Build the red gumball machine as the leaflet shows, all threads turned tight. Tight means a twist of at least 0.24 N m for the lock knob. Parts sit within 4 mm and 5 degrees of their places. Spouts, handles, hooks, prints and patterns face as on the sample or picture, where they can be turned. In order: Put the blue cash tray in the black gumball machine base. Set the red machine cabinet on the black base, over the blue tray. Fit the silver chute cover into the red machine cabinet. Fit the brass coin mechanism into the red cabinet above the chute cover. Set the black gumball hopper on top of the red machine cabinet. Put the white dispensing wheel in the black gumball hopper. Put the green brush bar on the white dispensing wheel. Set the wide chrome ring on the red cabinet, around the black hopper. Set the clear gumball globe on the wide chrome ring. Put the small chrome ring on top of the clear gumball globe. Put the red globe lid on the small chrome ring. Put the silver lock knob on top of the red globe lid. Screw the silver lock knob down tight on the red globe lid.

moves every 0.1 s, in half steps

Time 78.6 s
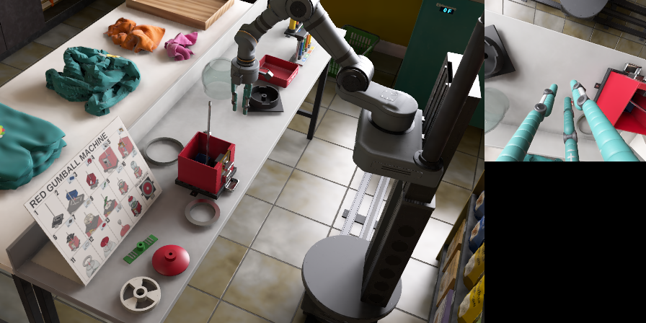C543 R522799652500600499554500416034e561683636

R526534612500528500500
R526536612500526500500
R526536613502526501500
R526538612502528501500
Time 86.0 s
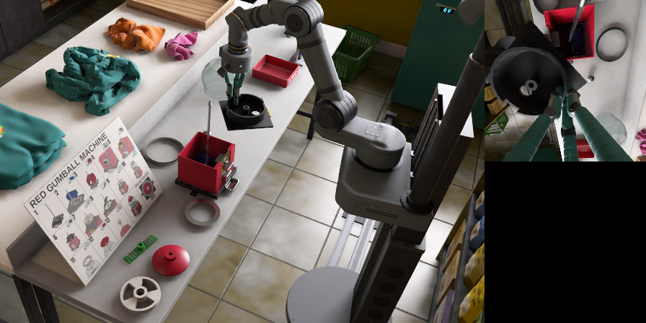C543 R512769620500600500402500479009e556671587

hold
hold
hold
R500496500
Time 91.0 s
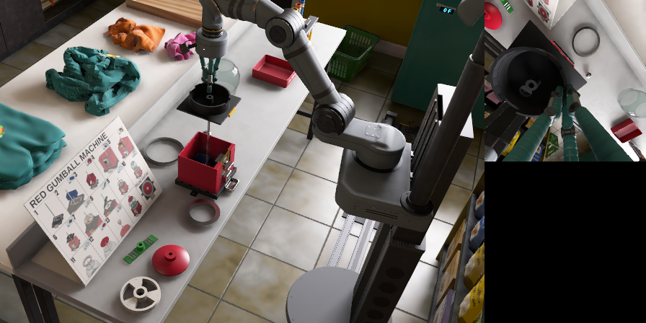C543 R491752612499600499409499542009e544678583

R501510498
R500508500
R502508501
R502510501
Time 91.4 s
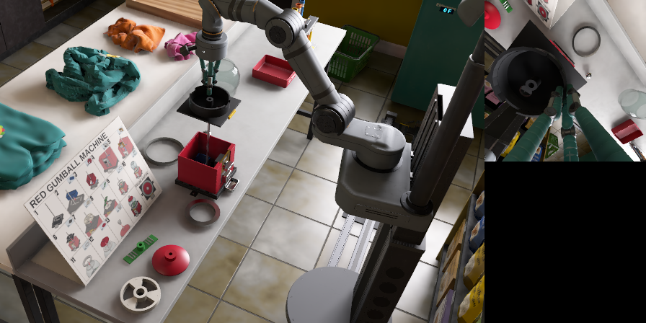C543 R491754612499600499409499542008e544678583

hold
R500502500
hold
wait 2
R501506498
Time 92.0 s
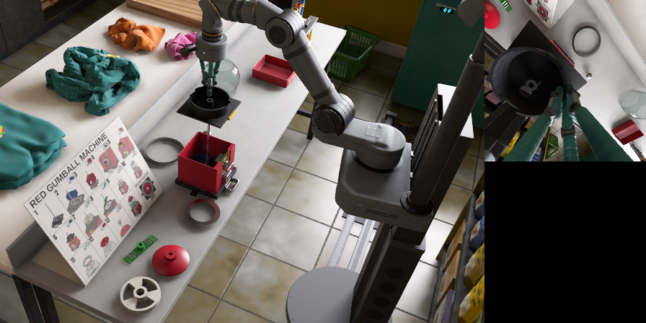C543 R491755612499600499409499542008e543678583

R499516498
R499534498
R498550499
R498566499
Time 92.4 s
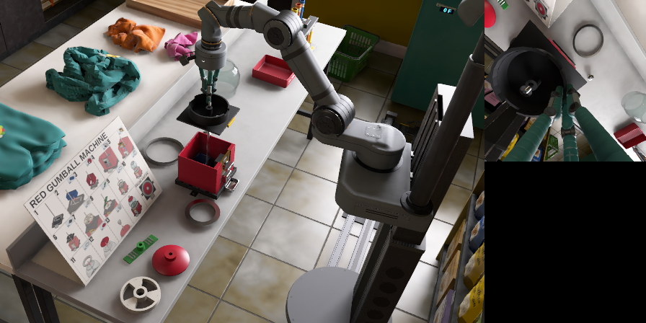C543 R491764612499600499409499542008e542679583

R498576499
R500580500
R500582500
R498580499
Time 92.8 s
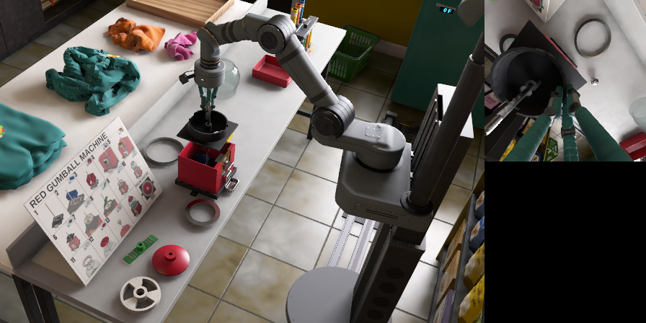C543 R491782612499600499409500542008e539683584

R499578502
R500568500
R500558500
R500540500
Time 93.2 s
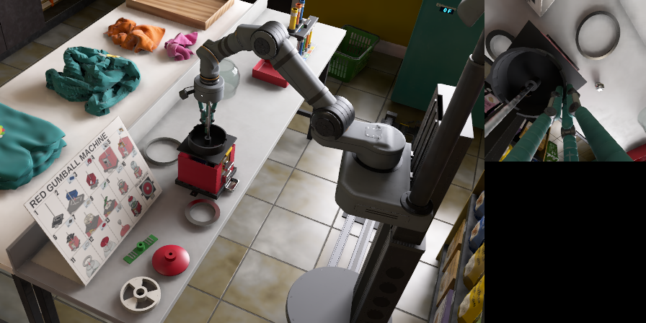C543 R491796612499600499409499542008e534689586

R498522499
R498508499
R500502500
hold
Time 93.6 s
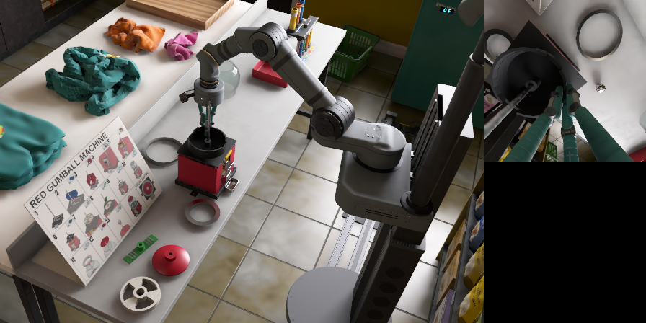C543 R491798612499600499409499542008e533691586

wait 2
R500502500
R500508500
R500510500
R500510500
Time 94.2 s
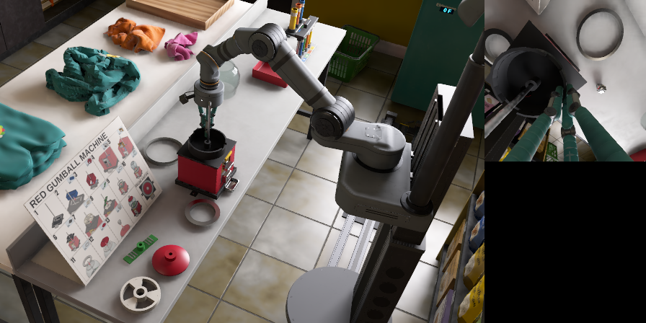C543 R491800612499600499409499542008e533692587

R499508502
R499508502
hold
R500500500500500500500
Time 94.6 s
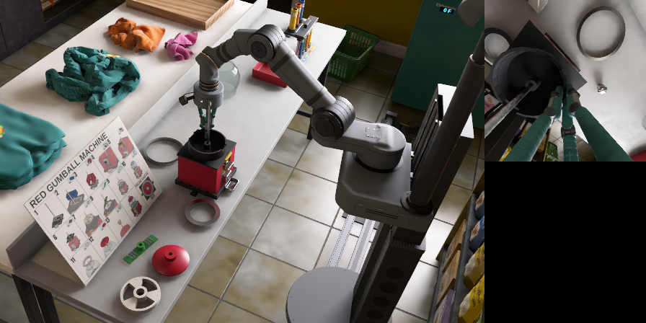C543 R491801612499600499409500542008e532693587

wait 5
R500500500499500502500
hold
R501502502499500502515
hold
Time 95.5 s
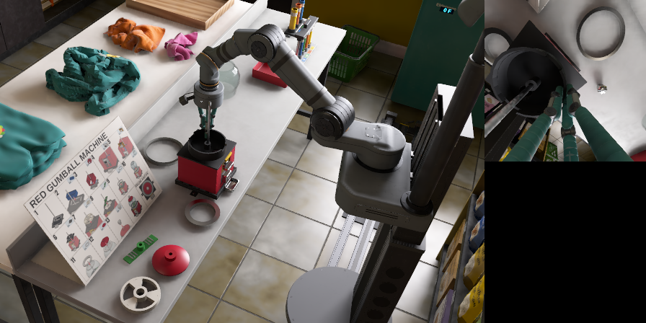C543 R491801612499600499409500542009e533693587

hold
hold
hold
hold
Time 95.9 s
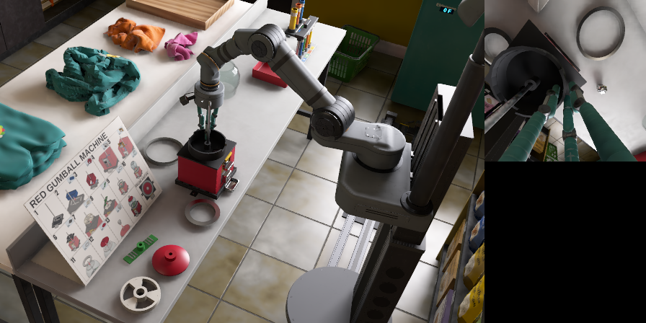C543 R491801612499600499409499542024e533693587

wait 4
R499500498
hold
hold
hold
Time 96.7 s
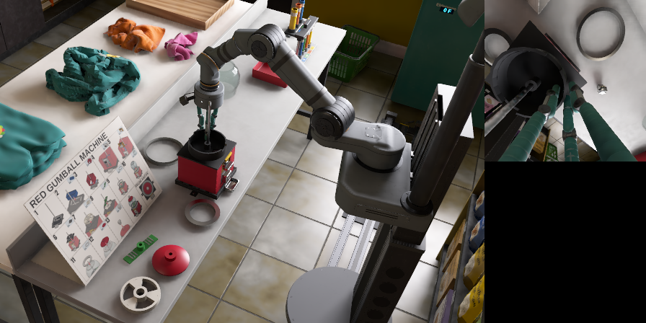C543 R491801612498600499409499542024e533692587

R499488502
R499472502
R499448502500496500500
R499426502500488500526
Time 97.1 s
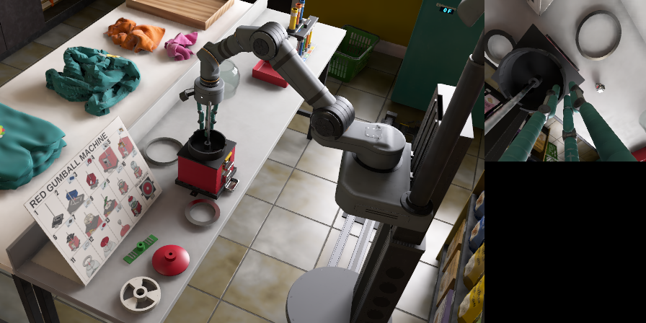C543 R491795612498600499409499541024e535690586

R500408500499468502500
R499400498497446503500
R499396496497434503500
R498396491497430503500
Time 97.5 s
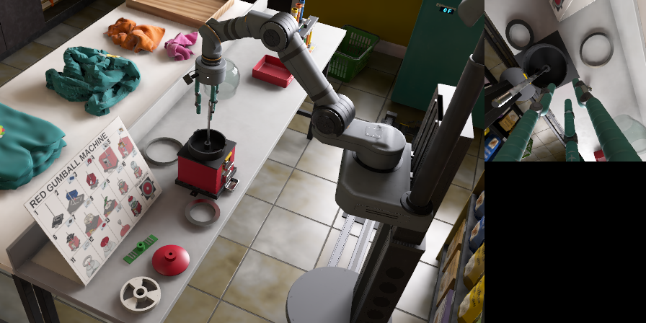C543 R491774612497600498400497508048e541681585

R499396483496430505500
R498400472496432505500
R498410456496434505500
R498422441498434506500
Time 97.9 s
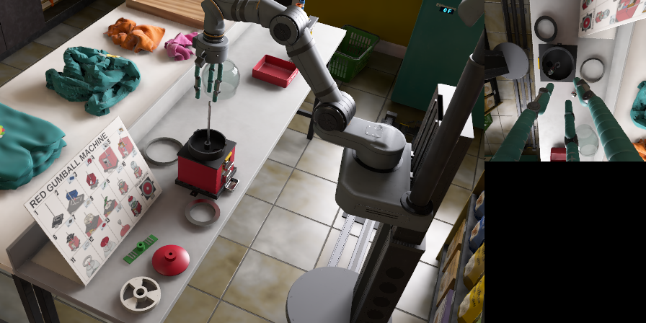C543 R490753606494600494409493459050e547675583

R497446424498434506500
R497474410498436508500
R498504399498434508500
R500526400500434508500
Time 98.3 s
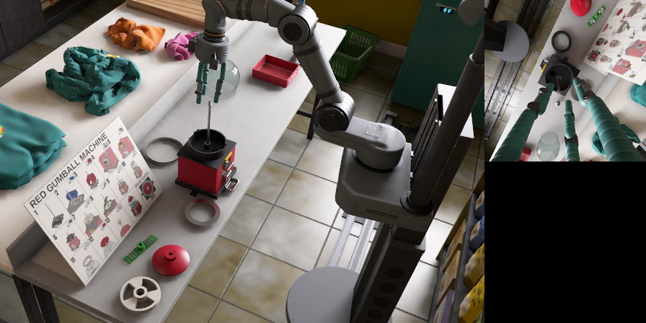C543 R490746588492599491439488421050e551670574

R498542404502432509500
R495548407501434511500
R493552409499434510500
R491554410501434511500
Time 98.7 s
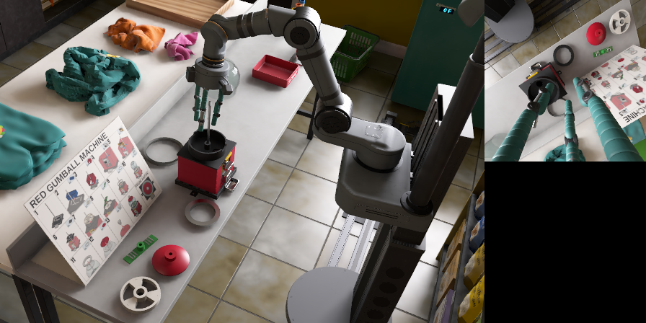C543 R489756567491599488486486402050e552668566

R488556411501434513500
R484554412501434513500
R481554413502434513500
R477554412502434515500
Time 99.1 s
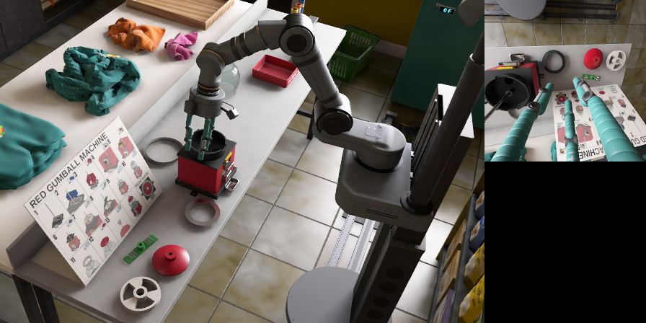C543 R486768548489598484536489407050e548670559

R475554412502434515500
R473554413504434516500
R470554415504434516500
R469554414503436518500
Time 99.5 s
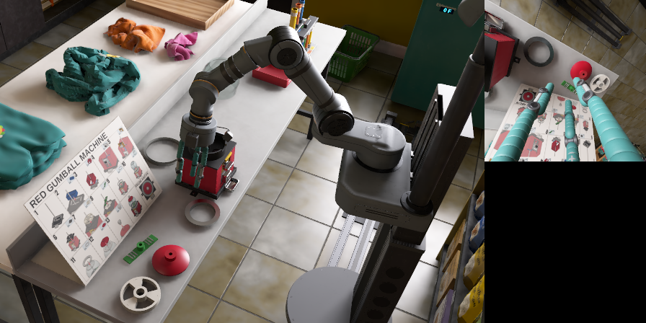C543 R481780529487597481576498435050e539676550

R468554416503436518500
R465554417505434518500
R464554417505434518500
R462554414505436520500
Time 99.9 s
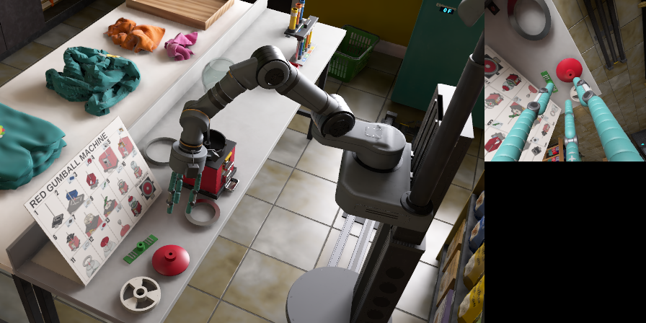C543 R474792511485596478597510479050e531685540

R462554416505436520500
R461554418505436520500
R459554418506436523500
R457554417506436523500
